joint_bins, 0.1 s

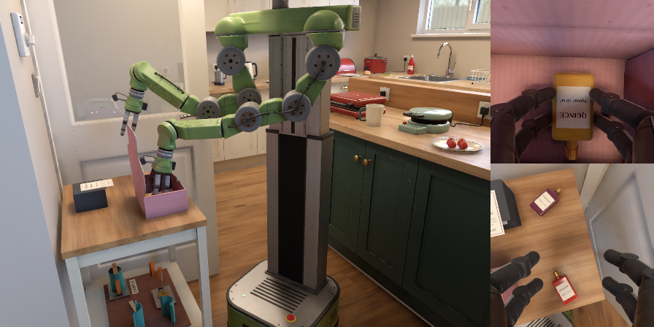R joints 53 -23 88 63 52 -137 128, 352 -561 1032, 20 -28 -94, -64 -76 9, 74, tips 18 -45 147, 18 45 147, -18 45 147, -18 -45 147. L joints -60 30 35 22 14 -85 150, 427 -317 827, 28 -13 -95, -45 -89 0, 36, tips 19 26 145, 18 -26 145, -18 -32 147, -18 34 147. Torso joints 721. Base. Camera 1241 771 1394, -74 -59 -33, -61 79 -3

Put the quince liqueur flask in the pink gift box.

128 128 128 128 128 128 128 149 128 128 128 128 128 128 128 128 128 128 128 128 128 129 127 128 128 129 128 88 128 131 128 128 125 128 128 126 128 128 130 128 128 128 128 128
